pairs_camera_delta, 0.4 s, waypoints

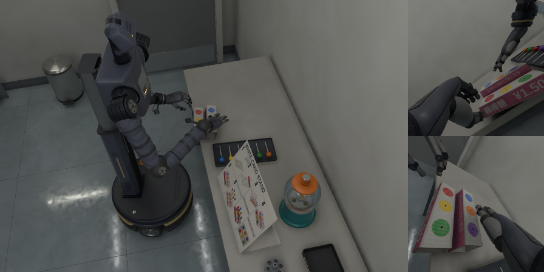R 52 -28 2126, 11 54 84, 44 -78 45, 20, tips 55 104 74, 27 144 96, 5 132 120, -18 145 97, -40 122 85. L -97 -165 2203, 62 42 67, -77 49 40, 26, tips 15 -26 125, 21 -67 126, 4 -67 125, -13 -68 122, -28 -70 109. Base. Camera 2453, -6 -63 -78

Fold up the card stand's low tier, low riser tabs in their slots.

R: position x=-35 y=+10 z=-58 rotation rx=-0.7 ry=-0.1 rz=+0.3 grip=+10 thumb thumb_x=+1 thumb_y=+0 thumb_z=+0 index index_x=+0 index_y=-1 index_z=+0 middle middle_x=-1 middle_y=+20 middle_z=-17 ring ring_x=+0 ring_y=-1 ring_z=+0 little little_x=+0 little_y=+0 little_z=+0 | L: position x=+0 y=+1 z=+1 rotation rx=+0.0 ry=-0.2 rz=-0.1 grip=-1 thumb thumb_x=-1 thumb_y=+0 thumb_z=+0 index index_x=+0 index_y=-1 index_z=-1 middle middle_x=+0 middle_y=+0 middle_z=+0 ring ring_x=+0 ring_y=+0 ring_z=+0 little little_x=+0 little_y=+0 little_z=+0 | base forward=+0 left=+0 turn_left=+0.0
